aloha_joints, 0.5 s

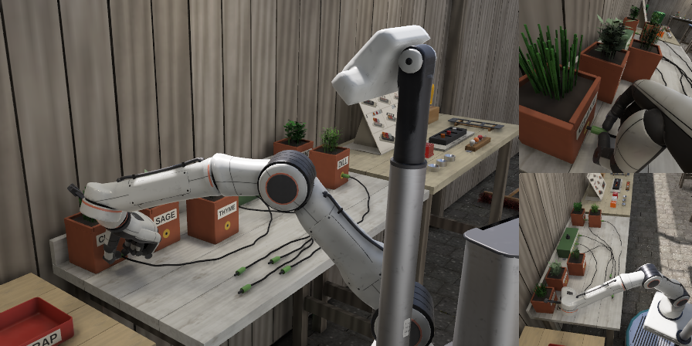R joints -43 36 72 -70 87 109, 694 356 886, 37 15 -92, 35 -94 -1, 0, tips 26 51 154, 26 79 157, 9 63 91, -15 60 81, -31 59 74. Torso joints 350. Base. Camera -609 769 1573, 80 -51 -33, -54 -84 0
[-0.745, 0.623, 1.253, -1.223, 1.514, 1.896, 0.00, 0.026, 0.051, 0.154, 0.026, 0.079, 0.157, 0.009, 0.063, 0.091, -0.015, 0.060, 0.081, -0.031, 0.059, 0.074, 0.350, 0.000, 0.000, 0.000]

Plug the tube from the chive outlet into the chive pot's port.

[-0.742, 0.653, 1.206, -1.229, 1.541, 1.880, 0.00, 0.030, 0.078, 0.139, 0.032, 0.053, 0.140, 0.009, 0.064, 0.089, -0.015, 0.060, 0.080, -0.031, 0.059, 0.073, 0.350, 0.000, 0.000, 0.000]
